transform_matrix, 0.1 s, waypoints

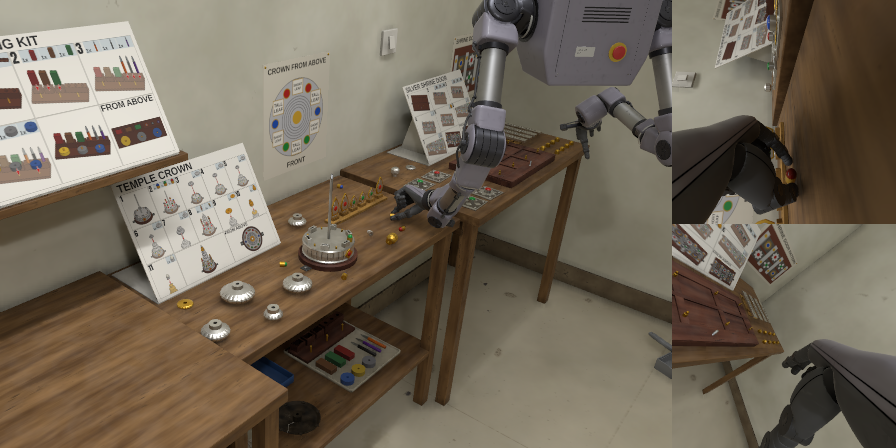R 308 -283 188, 12 -38 -92, 92 -30 25, 96, tips 15 -12 123, 26 105 124, 5 106 125, -16 106 122, -40 102 103. L 198 390 15, 25 75 -62, -97 18 -17, 12, tips 14 -28 124, 22 -65 125, 5 -44 74, -11 -40 66, -27 -37 59. Base. Camera -1541 937 888, 87 -18 -45, -18 -98 5
right matrix: 0.369 0.921 0.123 0.308 0.877 -0.301 -0.376 -0.283 -0.310 0.246 -0.918 0.188; gripper: 0.096; thumb: 0.015 -0.012 0.123; index: 0.026 0.105 0.124; middle: 0.005 0.106 0.125; ring: -0.016 0.106 0.122; little: -0.040 0.102 0.103
left matrix: 0.018 -0.968 0.249 0.198 -0.641 0.180 0.746 0.390 -0.767 -0.173 -0.618 0.015; gripper: 0.012; thumb: 0.014 -0.028 0.124; index: 0.022 -0.065 0.125; middle: 0.005 -0.044 0.074; ring: -0.011 -0.040 0.066; little: -0.027 -0.037 0.059
base: 0.000 0.000 0.000

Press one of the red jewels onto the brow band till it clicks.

right matrix: 0.369 0.922 0.122 0.308 0.881 -0.304 -0.362 -0.283 -0.296 0.241 -0.924 0.188
left matrix: 0.022 -0.969 0.246 0.198 -0.644 0.174 0.745 0.390 -0.765 -0.175 -0.620 0.014; gripper: 0.006; thumb: 0.015 -0.032 0.124; index: 0.022 -0.061 0.125; little: -0.028 -0.037 0.059
